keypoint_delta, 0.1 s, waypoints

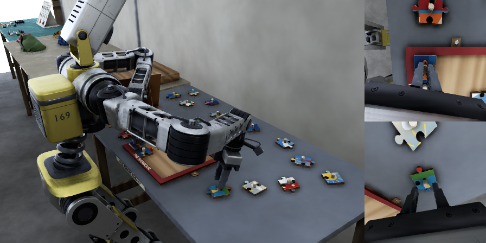R 89 641 880, -26 97 -4, 15 0 -99, 34. L -202 644 1165, -8 97 24, 94 0 34, 10. Base. Camera 1486, -2 44 90, 100 4 0

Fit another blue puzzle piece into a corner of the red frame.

R499518500502500500502500500 L500501500490501497509501504 B499500500
